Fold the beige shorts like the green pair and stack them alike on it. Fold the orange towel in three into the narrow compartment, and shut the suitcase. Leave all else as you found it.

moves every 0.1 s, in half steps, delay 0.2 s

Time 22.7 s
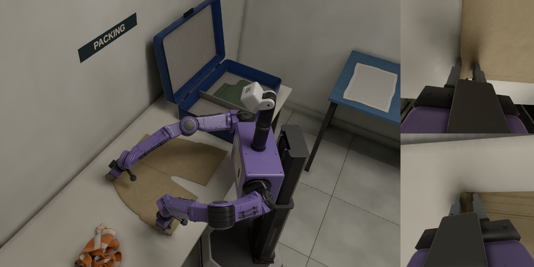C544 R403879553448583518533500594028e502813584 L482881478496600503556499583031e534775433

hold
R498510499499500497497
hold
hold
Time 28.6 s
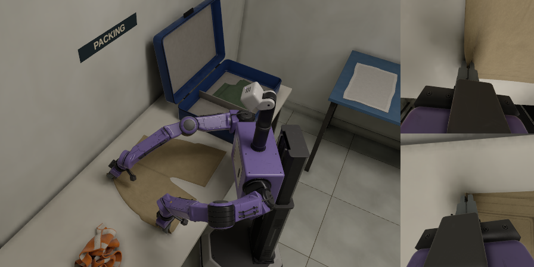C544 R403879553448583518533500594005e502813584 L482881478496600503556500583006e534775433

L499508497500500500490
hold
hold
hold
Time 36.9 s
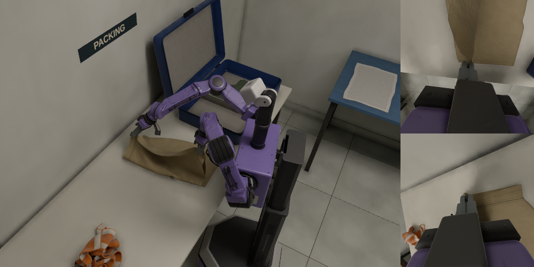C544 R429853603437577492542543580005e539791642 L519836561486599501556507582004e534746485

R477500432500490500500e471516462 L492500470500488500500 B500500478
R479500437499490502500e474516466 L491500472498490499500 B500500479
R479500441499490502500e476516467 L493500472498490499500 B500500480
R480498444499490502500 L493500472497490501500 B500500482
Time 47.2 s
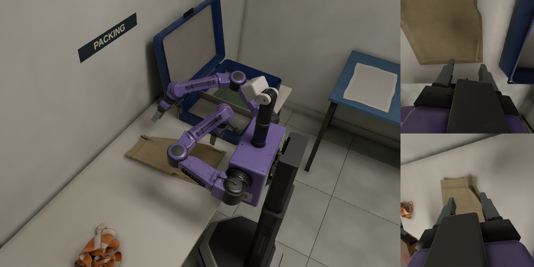C544 R457848631449583477529542586060e567797660 L540848595489599508564501577060e492804527

L461522480487532500500e488474470
L452522475485536500500e487470465
L443524471484542497500e486466458
L434524467485544495500e485464451
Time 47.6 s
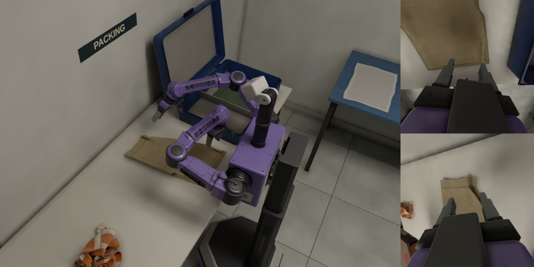C544 R457847631449583477529542586060e567797660 L536851593489599504573505568060e491802524

L429522462486548493500e486460445
L425518463488550492500e489456439
L421516461492552489500e492456437
L419512460494554489500e494456433
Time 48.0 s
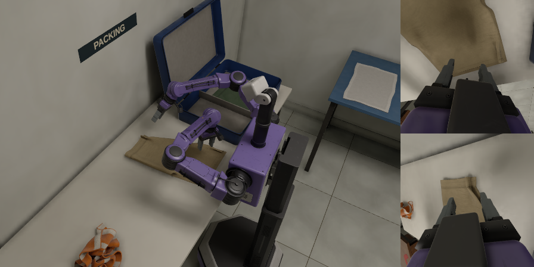C544 R457847631449583477529542586060e567797660 L525855587492600497588509547060e488796516

L418508457500554487500e497458430
L418504457503554488500e500460429
L422500459508552488500e504462429
L425496463511550490500e507466433
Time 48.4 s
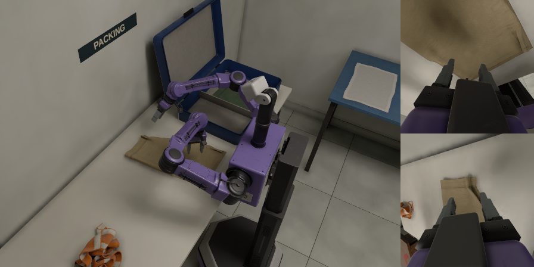C544 R457847631449583477529542586060e567797660 L509857580498600496599502513060e486787502

L428492464513548491500e509468434
L434492467516544494500e509474438
L439490469518540495500e511478443
L447490473517536497500e511482448
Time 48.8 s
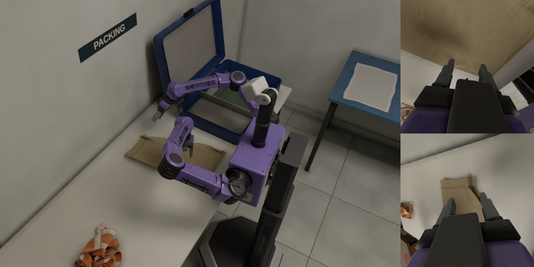C544 R457847631449583477529542586060e567797660 L496857574504600502599496484060e488781490

L451488477516532499500e512486455
L460490481515526500500e511488463
L469492486513520501500e509492471
L479494488508514502500e506494478
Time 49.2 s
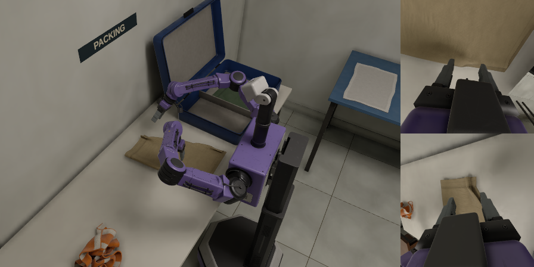C544 R457847631449583477529542586060e567797660 L488855569508599510594496465060e489779483

L488496492505508503500e503496488
L495498497502504501500
hold
hold
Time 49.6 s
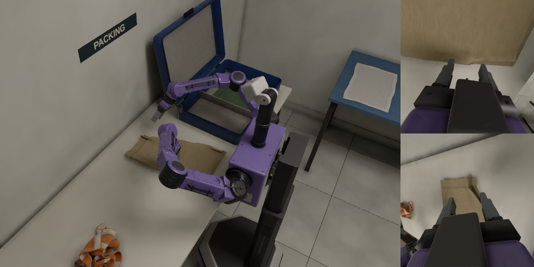C544 R457847631449583477529542586060e567797660 L483854567508599515590499456060e490778479

L500500500
hold
R505500498503496499500
R520504494508484497500 L500506500
R540508490516470494503e515504509 L502512501499500502503
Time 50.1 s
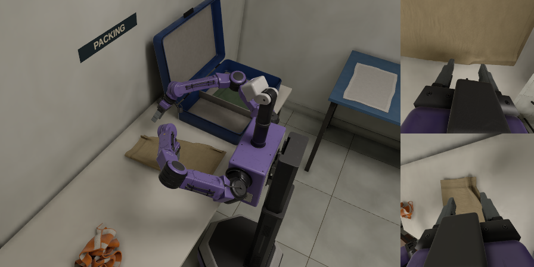C544 R457847631449583477529542586060e567797660 L483854567508598515589500455060e490778479

R554510488519460491500e519502511 L504516502
R560510486522458490503e515502509 L504516502
R560510486523456489500e516496508 L503516504
R558510485523458489500e513496506 L502518501
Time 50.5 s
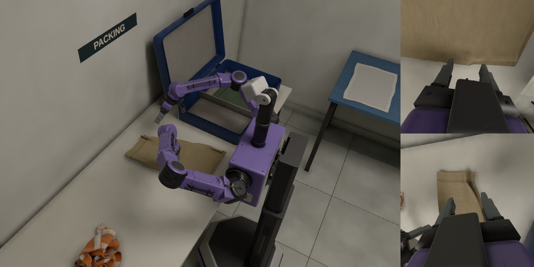C544 R462849630454586477517534592063e569797661 L483856567508599515589500455063e490778479

R557510487523458489500e511496505 L502518501
R557512487522458490500 L502518501
R559512488522456490500 L504518502
R559512488522456490504 L503518504497500501503
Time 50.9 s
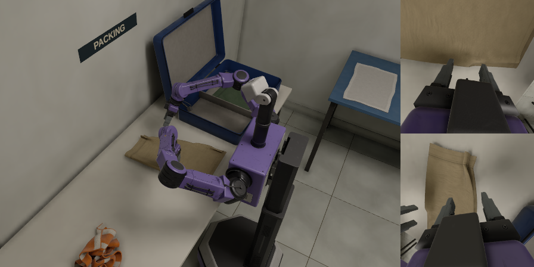C544 R473851627467592479492519598065e573796663 L484859568507599515589500455063e489779480

R559510488523456489500 L504518502
R556510489523458489506 L501516503
R557510491523458489500 L502516501
R556514489520458490500e507500503 L502516501
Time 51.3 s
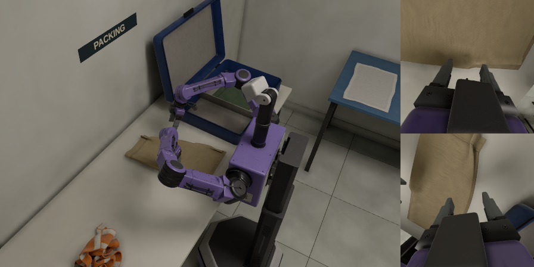C544 R482852625475595483470509595069e574795663 L484862568507599514589500455066e489780482

R550522484515460492500 L502518501
R541532477509462495500 L503518504500500500503
R535540472504462497500 L503518504
R533542471501462498500 L502516501499500502500
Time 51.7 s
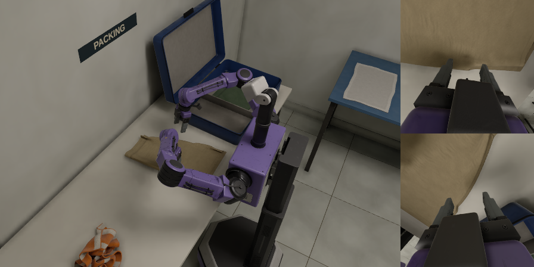C544 R493855622485598491445500584071e576795664 L485865568507599514589500455066e488781483

R536542470501462498500 L502516501
R535540472501462498500 L502516501
R536542470501462498500e503528508 L504518502
R535542472501462498500 L502518501
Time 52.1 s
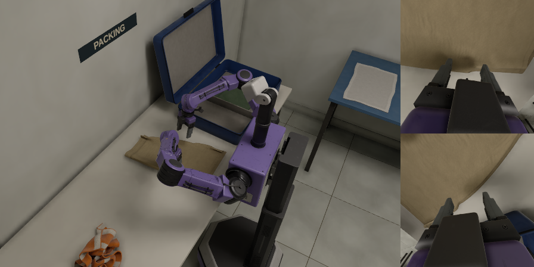C544 R498862618488599489430499571071e577798665 L485868569506599513589500455069e488781484

R535542472501464498500 L504518502498500499500
R532540475501466498500 L501518503
R522540482501476498500 L502522501
R511538492 L500528500e493516506
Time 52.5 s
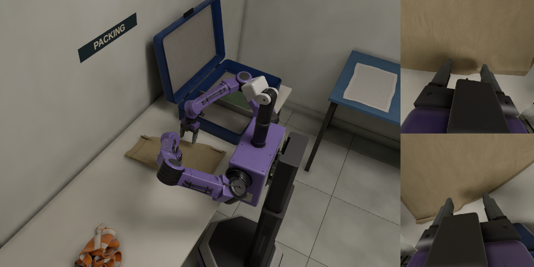C544 R504869613492599488415500553071e577802666 L485871569506599513589500455069e487782485

R504536497 L500534500e492520507
R500534500 L500536500e492520507
R500528500 L500528500e495514506
R500520500 L500520500
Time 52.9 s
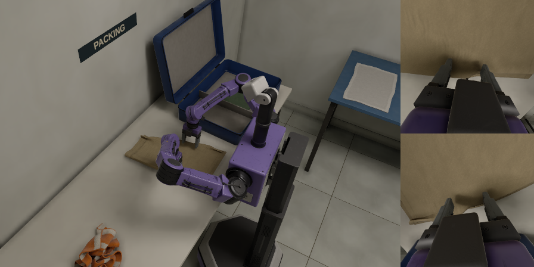C544 R507876611494599487410500544071e577805666 L486876569507599512589500455069e486784487

R500516500 L500516500
R500512500 L500514500
R500510500
hold
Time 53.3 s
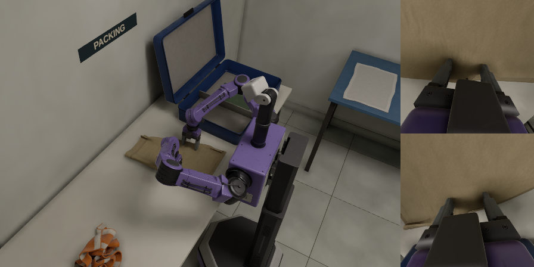C544 R507880611494599487410500544071e576807666 L485880569507599512589500455069e485787488

R500506500 L500506500500500500500
hold
hold
R500506500500500500493 L500506500500500500495
hold
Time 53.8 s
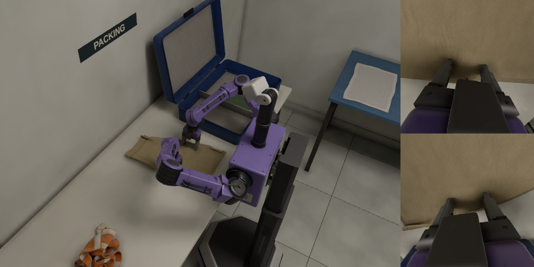C544 R507880611494599487410500544071e576807666 L485880569506599513589500455069e485787488

R500506500500500500497 L500506500500500500497
hold
R499506502500500500495 L500506500500500500495
hold
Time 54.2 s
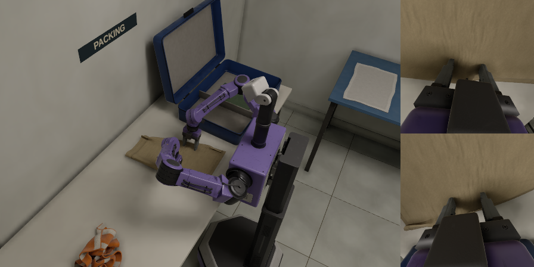C544 R507880611494599487410500544061e576807666 L485880569506599513589501455061e485786488

R499506502500500500493 L500506500500500500493
hold
R499506502500500500493 L500506500498500499493
hold
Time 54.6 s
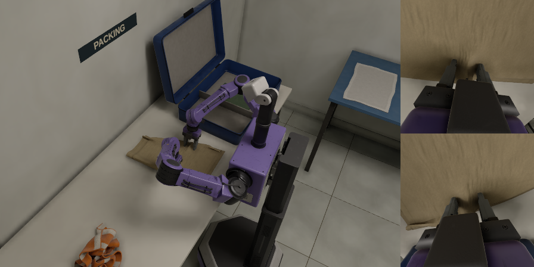C544 R507880611494599487410500544049e576807666 L486880569506599513590501455049e485786488

R499506502500500500493 L500506500500502500493
hold
R499508502500500500497 L498506499501500498497
hold
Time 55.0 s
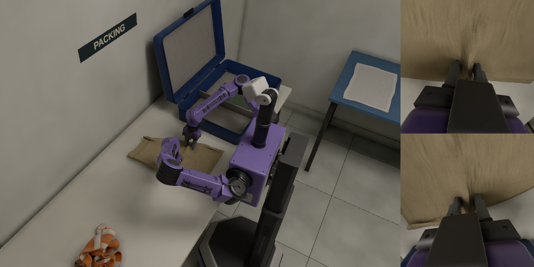C544 R507880611493599487410500544036e576807666 L486880569505599513589501455036e485786488

R499508502500500500495 L497508501498500499495
hold
R499508502500500500492 L500508500500500500493
hold
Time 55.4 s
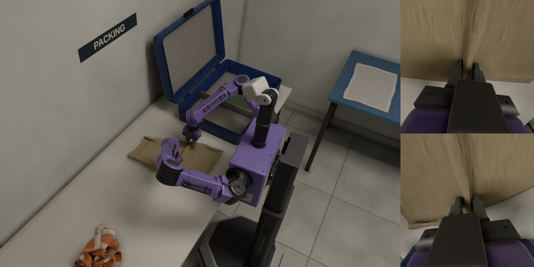C544 R507880611493599488410499544029e576807666 L486880569506599513589500455029e485786489

R497508501500500500492 L500508500501500498492
hold
R497508501501500498493 L497508501498500499492
hold
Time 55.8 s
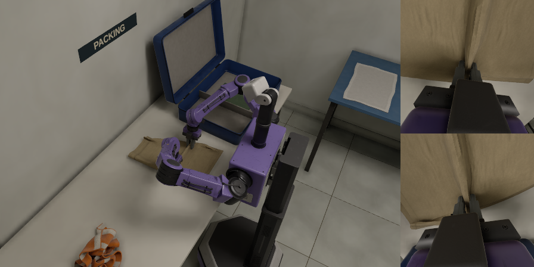C544 R507880611493599488410499544015e576807666 L486880569506599513589501455016e485786488

R499508502501500498495
R499508502500500500495
hold
hold
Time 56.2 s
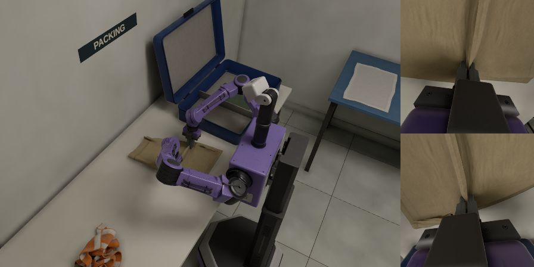C544 R507880611494599488410500544008e576807666 L486880569506599512590500456009e485786489

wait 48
R499494502 L498494499
R499480502 L498480499
R499466502 L497466501
R502456501 L500456500
